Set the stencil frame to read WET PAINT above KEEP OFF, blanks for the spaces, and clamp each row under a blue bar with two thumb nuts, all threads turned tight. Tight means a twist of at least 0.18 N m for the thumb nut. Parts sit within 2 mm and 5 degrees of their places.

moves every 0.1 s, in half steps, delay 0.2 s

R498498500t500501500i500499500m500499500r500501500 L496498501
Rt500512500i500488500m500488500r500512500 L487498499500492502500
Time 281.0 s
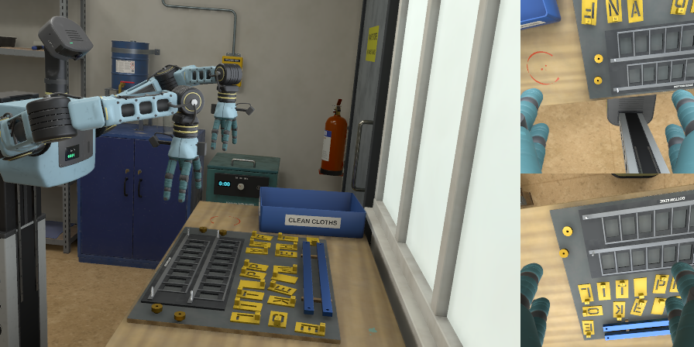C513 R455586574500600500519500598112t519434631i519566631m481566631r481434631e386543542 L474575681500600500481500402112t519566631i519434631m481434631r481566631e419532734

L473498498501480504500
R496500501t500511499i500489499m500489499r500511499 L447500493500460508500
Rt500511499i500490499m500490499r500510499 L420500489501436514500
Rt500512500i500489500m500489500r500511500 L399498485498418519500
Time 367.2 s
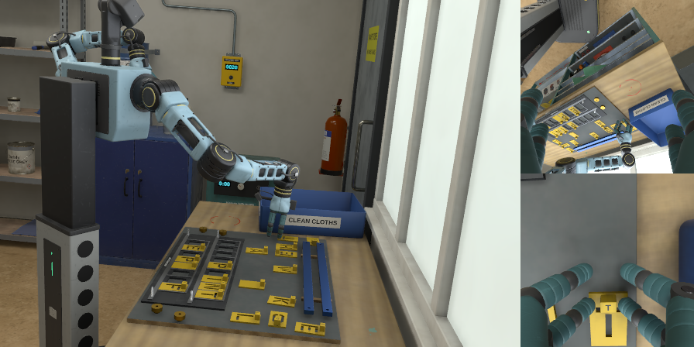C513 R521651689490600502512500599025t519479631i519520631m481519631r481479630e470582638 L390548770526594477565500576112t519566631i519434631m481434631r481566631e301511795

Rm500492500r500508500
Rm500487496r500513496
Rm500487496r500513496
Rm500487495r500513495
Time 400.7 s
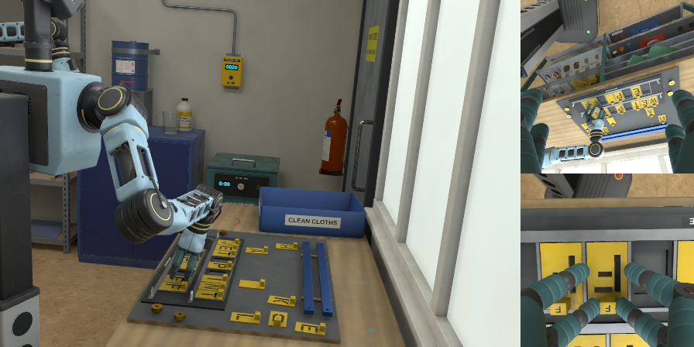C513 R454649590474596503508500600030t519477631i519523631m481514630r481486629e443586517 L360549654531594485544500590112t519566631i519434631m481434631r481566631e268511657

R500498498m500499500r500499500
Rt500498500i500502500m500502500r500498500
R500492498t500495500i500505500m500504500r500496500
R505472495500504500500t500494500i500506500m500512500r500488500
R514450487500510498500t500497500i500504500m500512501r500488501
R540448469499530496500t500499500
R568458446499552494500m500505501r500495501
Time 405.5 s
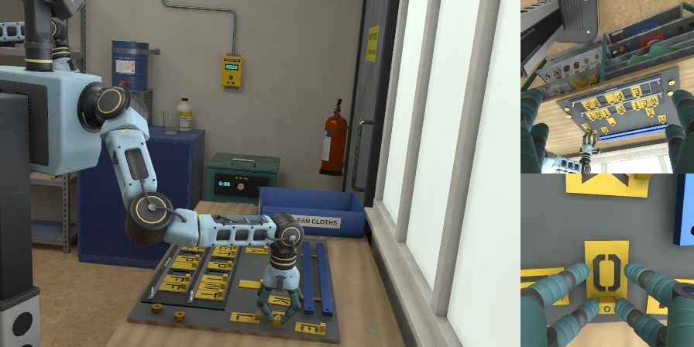C513 R519651545501600510599500488030t519477631i519523631m481513629r481486629e444588521 L360548654531594485544500590112t519566631i519434631m481434631r481566631e268511657

R412440578500438500500
R393462595500424500500
R385480602500418502500
R381492605501414504500
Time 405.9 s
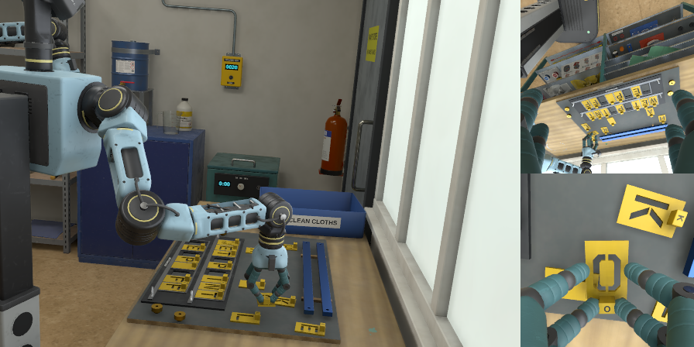C513 R509641554500600509599499513030t519477631i519523631m481513629r481486629e440587517 L360548654531594485544500590112t519566631i519434631m481434631r481566631e268511657

R381498605501414504500
R381500605503414503500
R381500605503414503500
R381500605502414502500
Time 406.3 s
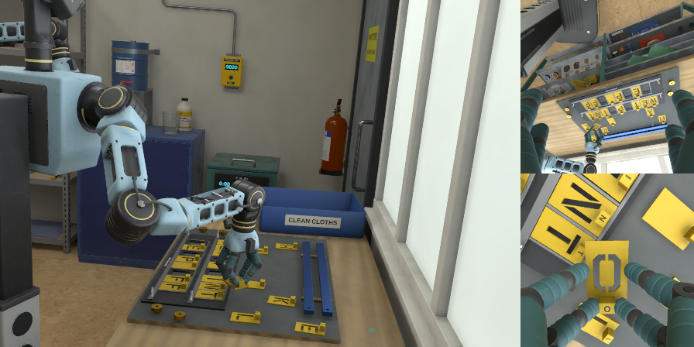C513 R490640570495600507583500556030t519477631i519523631m481513629r481486629e437586514 L360548654531594485544500590112t519566631i519434631m481434631r481566631e268511657

R381500605500414502500
R381504605500414502500
R387512600501416504500
R405530582502430502500
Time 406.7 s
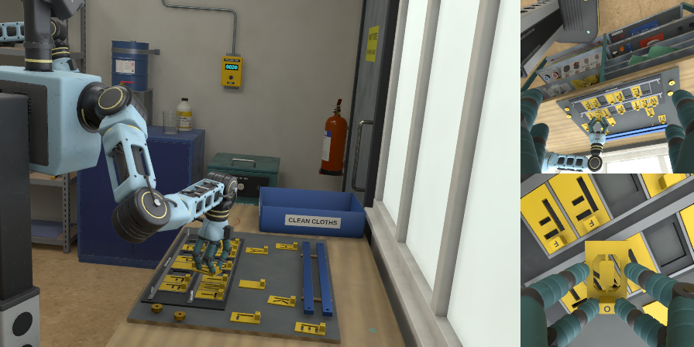C513 R471640587492600503548501588030t519477631i519523631m481513629r481486629e442585516 L360548654531594485544500590112t519566631i519434631m481434631r481566631e268511657

R429546560502446502500
R457540536502468502500
R477524517
hold
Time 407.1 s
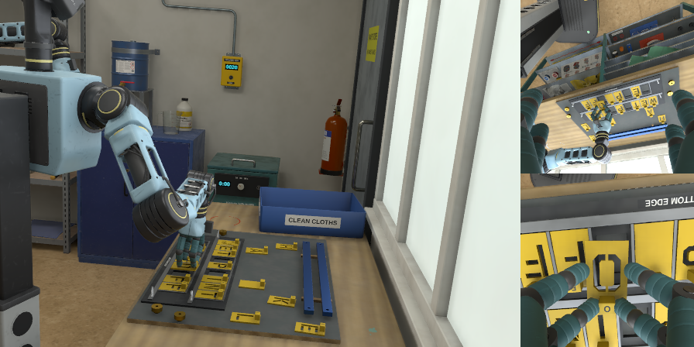C513 R457645600491600500513501599030t519477631i519523631m481513629r481486629e450587524 L360549655531594485544500590112t519566631i519434631m481434631r481566631e268511657

hold
hold
hold
R500504500500498502500
R500508500503498505500
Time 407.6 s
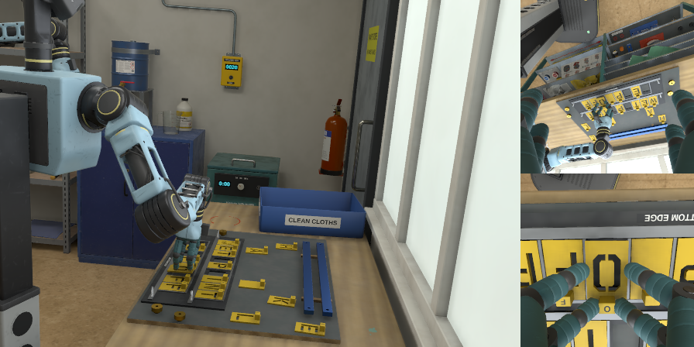C513 R455647602490600500508500600030t519477631i519523631m481513629r481486629e451588526 L360548654531594485544500590112t519566631i519434631m481434631r481566631e268511657

R500512498
R500512498
R498512498
R498510498
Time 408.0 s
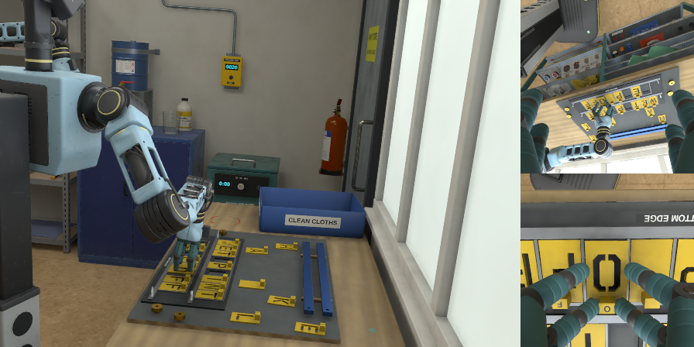C513 R455648602488599501507499600030t519477631i519523631m481513629r481486629e451588526 L360549655531594485544500590112t519566631i519434631m481434631r481566631e268511657

R498508498
hold
hold
hold
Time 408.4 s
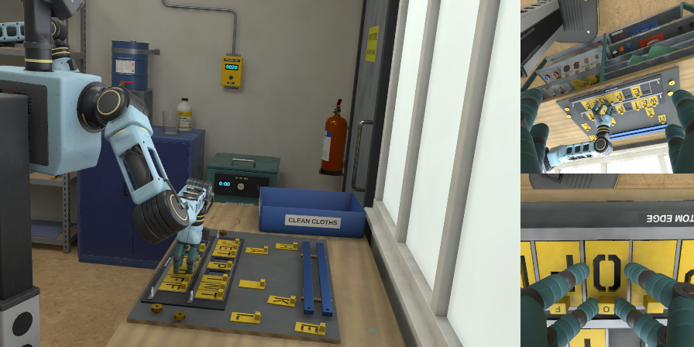C513 R455650602488599502507499600030t519477631i519523631m481513629r481486630e450589526 L360548654531594485544500590112t519566631i519434631m481434631r481566631e268511657

R500500498
hold
Rm500494498r500506498
R500498498m500499500r500499500
Rt500498500i500502500m500502500r500498500
R500496498t500495500i500505500m500504500r500496500
R503482495t500493500i500507500m500512501r500489501
R509458492t500496500i500504500m500513501r500488501
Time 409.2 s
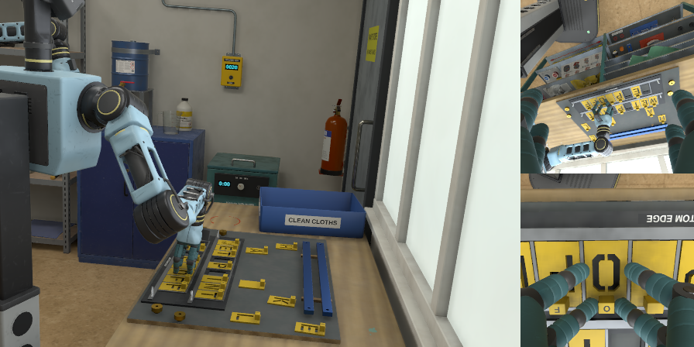C513 R455650602488599502507499600031t519476631i519523631m481514629r481484630e450589526 L360549655531594485544500590112t519566631i519434631m481434631r481566631e268511657

R526448478i500502500r500491501
R556454455m500506501
R584470433500502500500
R605484416500504498500
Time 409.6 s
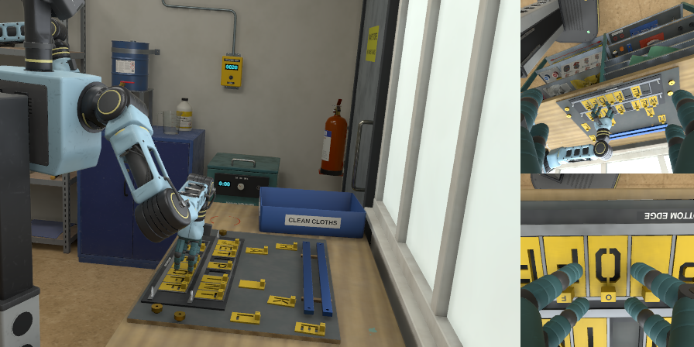C513 R457645601488599502507499600042t519471631i519529631m481526630r481473631e451587524 L360549655531594485544500590112t519566631i519434631m481434631r481566631e268511657

R617492407r500499500
R623496404498504498500
R624498402498504498500
R624500402498506498500
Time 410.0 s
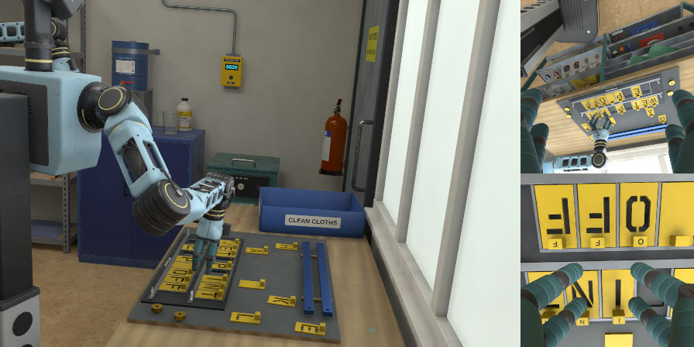C513 R472641589488599502509499600042t519471631i519529631m481528631r481472631e451580517 L360548654531594485544500590112t519566631i519434631m481434631r481566631e268511657

R626500401
R626500401499506496500
R626500401
R624500402497504497500
